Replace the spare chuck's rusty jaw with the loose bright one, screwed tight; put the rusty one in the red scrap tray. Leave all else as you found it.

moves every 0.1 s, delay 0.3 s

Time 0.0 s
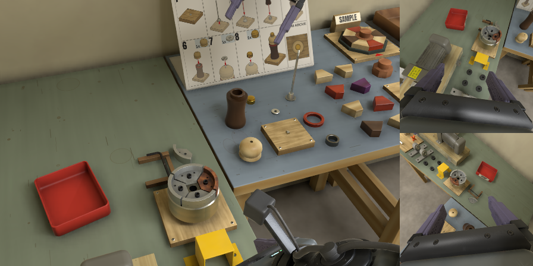C541 R525593430453577456413469539094e591545526 L510624323456572554583511554094e609546262

hold
B499497505
B498491517
B497482532
B496474546
B495468557
B494464564
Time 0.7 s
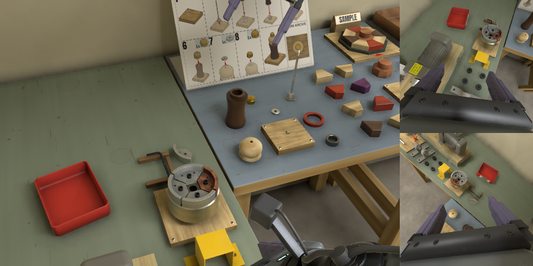C541 R522593427456577454411469535094e583545527 L513624320453572551580511559094e615546264

B494463567
B495464566
B495467560
B495472550
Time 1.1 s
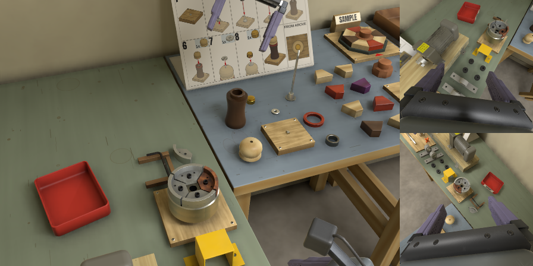C541 R516593420464577447407469519094e563545528 L524624312445572543570511571094e631546272

B496479538
B498488523
hold
hold
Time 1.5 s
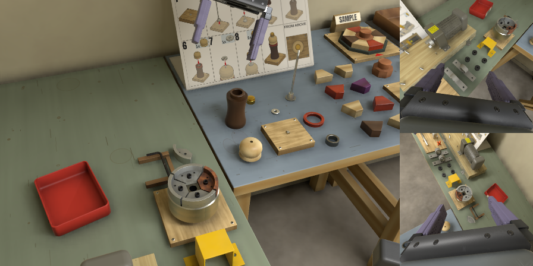C541 R510593410474577442405469503094e536545524 L537624306439572533556511582094e650547285

hold
hold
hold
R492505504499499499496
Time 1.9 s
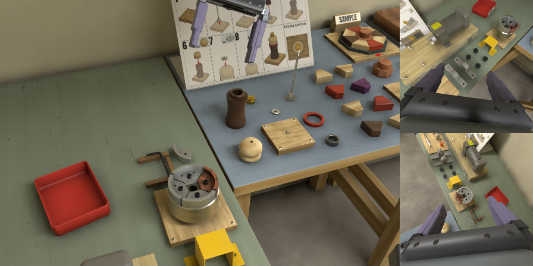C541 R509593408475577441405470500094e530545522 L539624304438572531554511583094e654546288

R483512508498498498484
R477520512496496496500
R473527514493493493473
R472531515491491491500
R473534514490490491480
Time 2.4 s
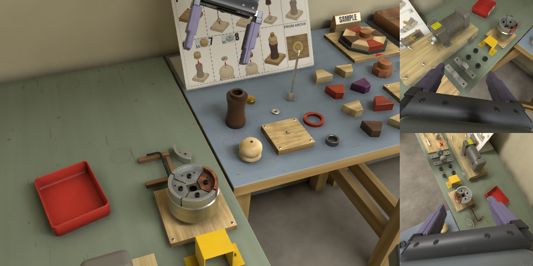C541 R506596410477576440404471499094e534540525 L539624305438572531554511583094e654546288

R475538513490490491500
R478539512490490490500
R480541511491490490500
R481543511492491492500
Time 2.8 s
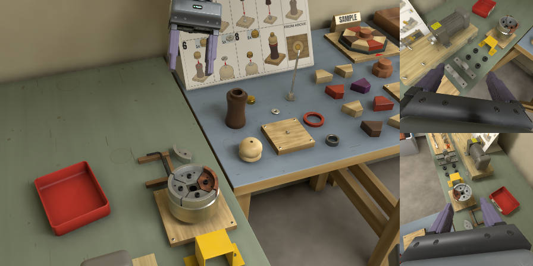C541 R494609416495570429402483490060e537538527 L539624305438572531554511583094e654546288

R482545510493493493500
R483545509494494494500
R485544508495495495500
R487541506497497497500
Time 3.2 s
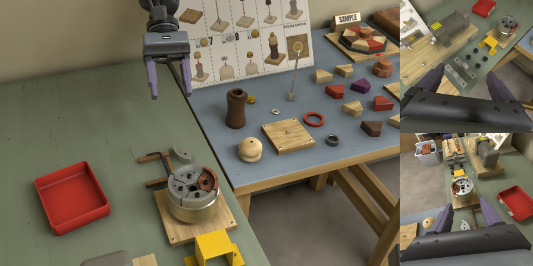C541 R485628421516559421403494476060e529552522 L539624304438572531554511583094e654546288

R491532505499499498500
R494521503
R496511502
hold
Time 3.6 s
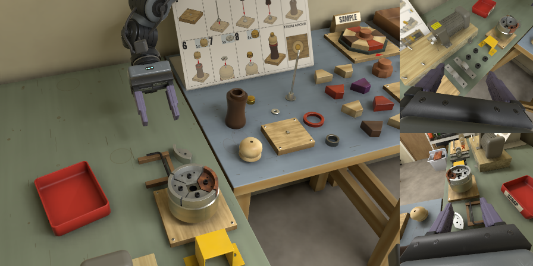C541 R478647425527550418405500469060e523571512 L539624304438572531554511583094e654546288

R500501500
hold
R501501499500500500460
R502507495500499500460
R503513490500499500460
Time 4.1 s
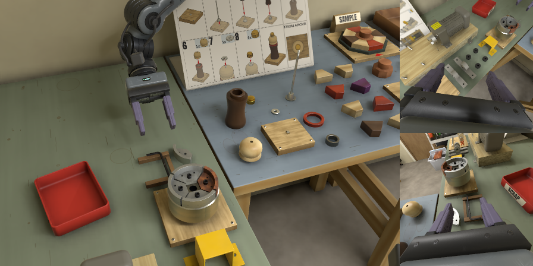C541 R476653425527550418405500469060e522575509 L539624305438572531554511583094e654546288

R504517488
R503519490500500501465
R502522495
R501522497
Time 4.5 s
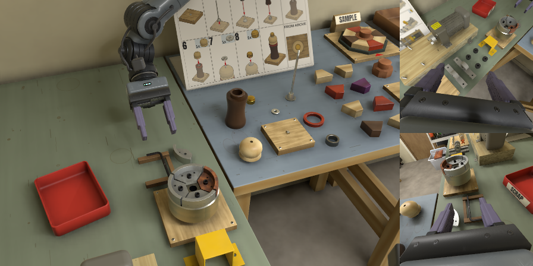C541 R477656423528550418405501468050e521577507 L539624304438572531554511583094e654546288

R500519499
R500516500
R500511500
R500506500
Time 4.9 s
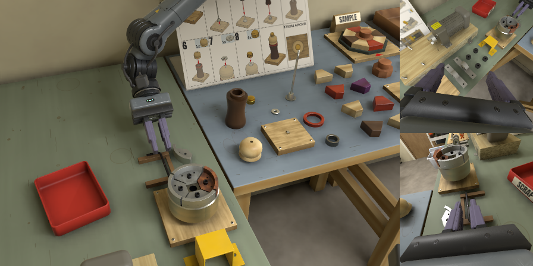C541 R478665420528550418405500468020e520583502 L539624305438572531554511583094e654546288

R500503500
hold
hold
R500500500500500500485
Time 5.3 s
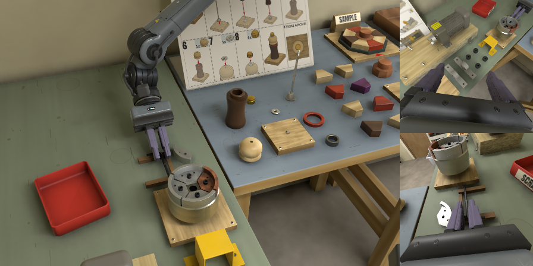C541 R478670420528550418405500468015e520586499 L539624304438572531554511583094e654546288

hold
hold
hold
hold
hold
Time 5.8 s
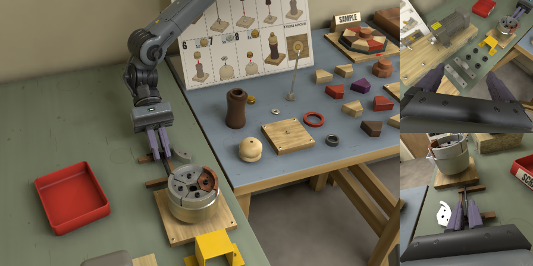C541 R478671420528550418405500468013e520586499 L539624304438572531554511583094e654546288

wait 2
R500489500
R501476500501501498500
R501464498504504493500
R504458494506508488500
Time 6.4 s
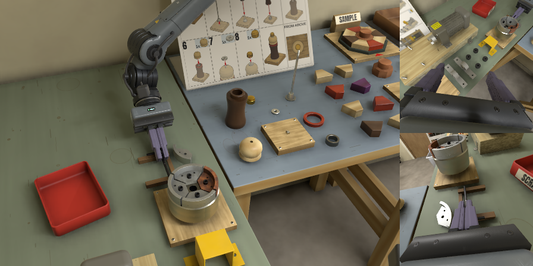C541 R478670420528550418405500468005e520586499 L539624304438572531554511583094e654546288

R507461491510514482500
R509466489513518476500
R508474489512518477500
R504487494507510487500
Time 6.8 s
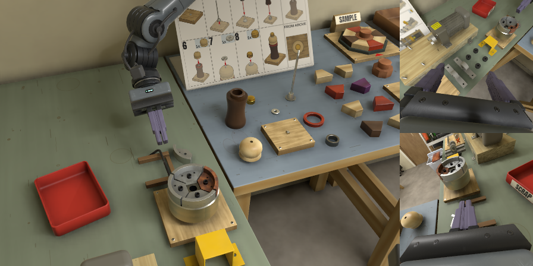C541 R480654418527553419404515478000e521578507 L539624304438572531554511583094e654546288

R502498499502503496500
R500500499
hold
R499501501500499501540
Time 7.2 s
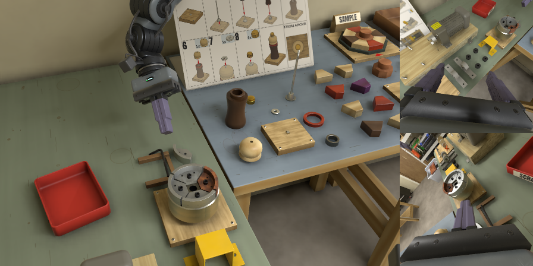C541 R482645415525558422409541501000e523572511 L539624304438572531554511583094e654546288

R496506505497496504500
R492513509493492509500
R490522511490488514500
R490527511488486517500
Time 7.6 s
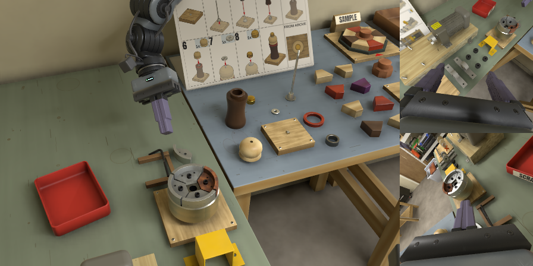C541 R482646415525558422408540500000e523572511 L539624304438572531554511583094e654546288

R493526508491489513500
R495521505495494507500
R497512502
hold
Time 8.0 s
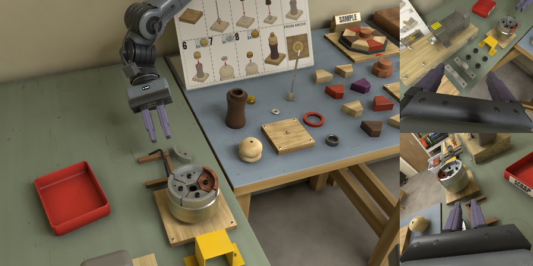C541 R478656420528551418404518479029e521578507 L539624304438572531554511583094e654546288

R500501501
hold
R501501500500500500475
R504505496
R506510493
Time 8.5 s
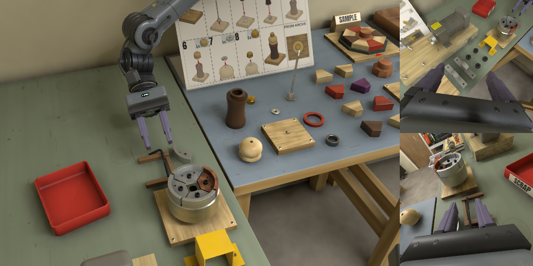C541 R477660421529549418404514475040e520581503 L539624305438572531554511583094e654546288

R505513494
R503515497500501500500
R501515499
R501514500
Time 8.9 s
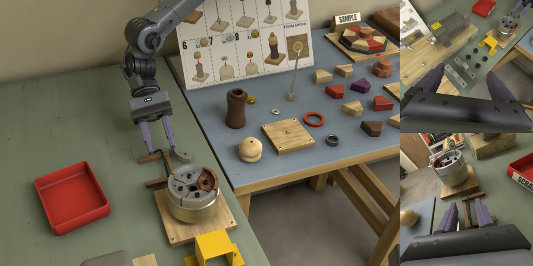C541 R479664419529549418404514475033e520583502 L539624304438572531554511583094e654546288

R499510500
R500506500
R500503500
hold
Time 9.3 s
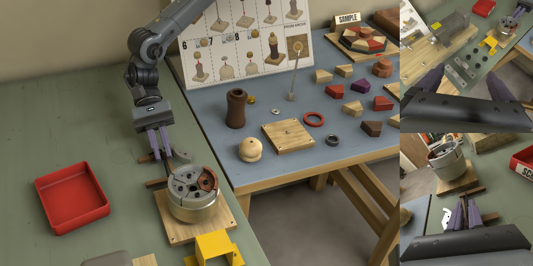C541 R479670419528549418404514476015e520587499 L539624305438572531554511583094e654546288

hold
R500500500500500500485
hold
hold
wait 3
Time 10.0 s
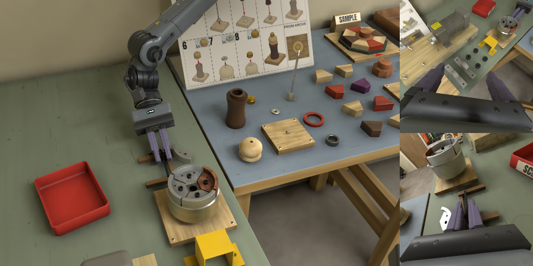C541 R479671419528549418404514476015e520587499 L539624304438572531554511583094e654546288

hold
hold
R500488500
R500475499501501498500
R501466498505506493500
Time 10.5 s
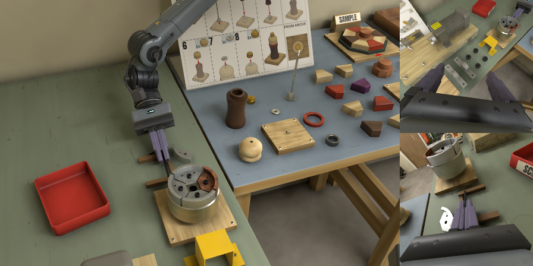C541 R479671419528549418404514476004e520587499 L539624304438572531554511583094e654546288

R505462494508512486500
R507464492511518480500
R508470490513523476500
R509475488514527473500
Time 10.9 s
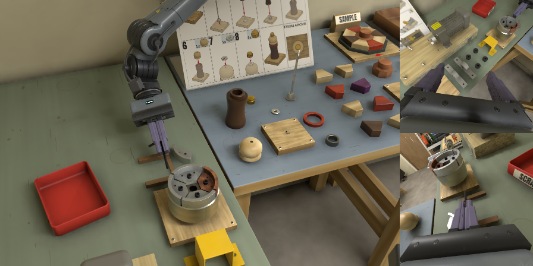C541 R480661418527551418404519480004e521582504 L539624304438572531554511583094e654546288

R509480488514529472500
R509483488513530472500
R509485487512531473500
R510487487511532473500
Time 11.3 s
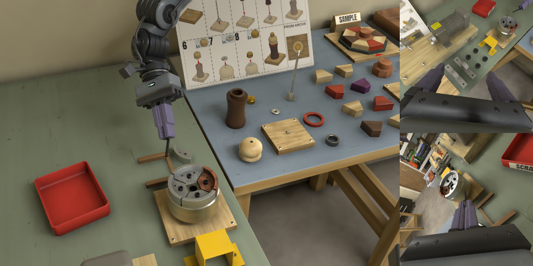C541 R483648414519559421417552519004e524572513 L539624305438572531554511583094e654546288

R510488488510534473500
R510490488509535474500
R510492488508536475500
R510492487507537475500
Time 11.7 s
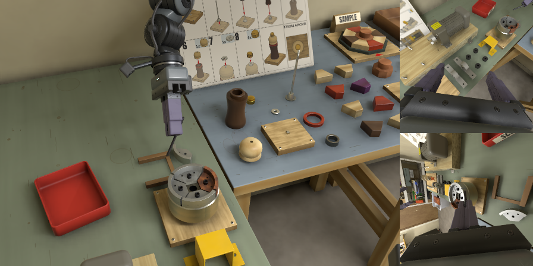C541 R488640407508568427471571564004e525567516 L539624304438572531554511583094e654546288

R509493488506538476500
R509494488504538477500
R510495488503539478500
R510496488502540479500
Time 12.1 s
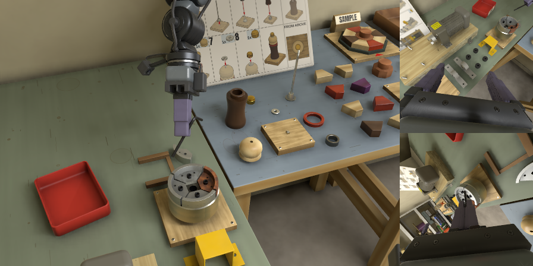C541 R492636402496576435537562570004e524570514 L539624305438572531554511583094e654546288

R510497487501540480500
R510498487500541480500
R510499488499542481500
R510500488498542483500e488512470
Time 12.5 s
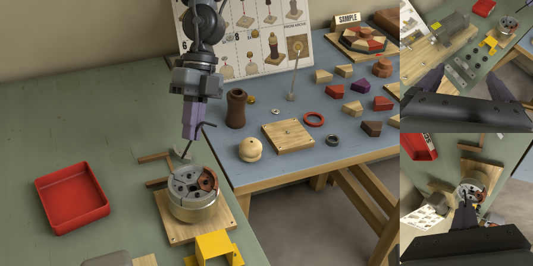C541 R496634397486581442582542539004e523576509 L539624305438572531554511583094e654546288

R510502488497541485500e485500470
R508504490496536488500e486493474
R507507492496528491500e489491478
R504510496498517494500e494496488
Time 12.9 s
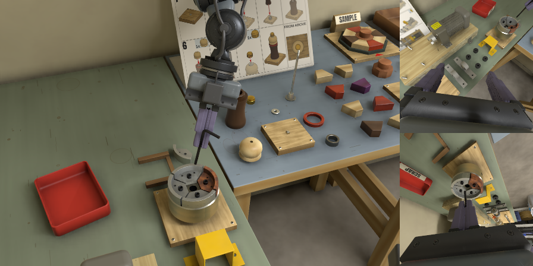C541 R501634391475585454595513472004e517585494 L539624304438572531554511583094e654546288

R501512499499508497500
R501508500
hold
hold
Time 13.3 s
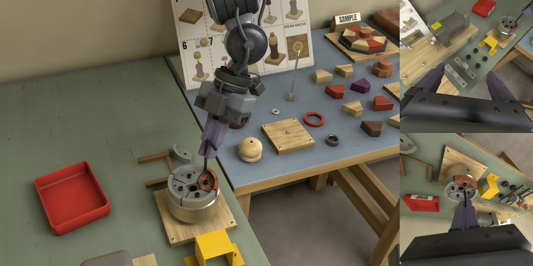C541 R503637388470587460581501441004e514583488 L539624304438572531554511583094e654546288

hold
R499502500500489500500
R498504500500479500500
R498504501499485500500
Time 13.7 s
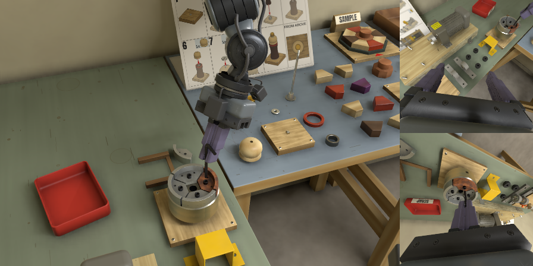C541 R504639388470587461579500439004e514584488 L539624304438572531554511583094e654546288

R500504500499495500500
R501505500500499500500
R500504500500499500500
R499503500500494500500
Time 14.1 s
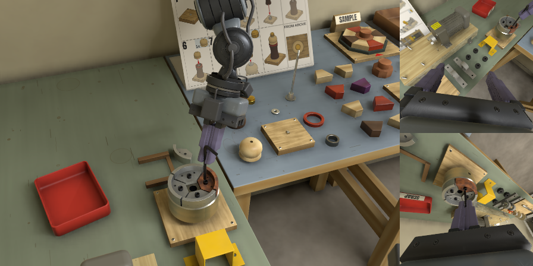C541 R503641388478587455590500456004e516582493 L539624305438572531554511583094e654546288

R499502501500489500500
R499502501500486500500
R499502500500485501500
R499501500500483501500
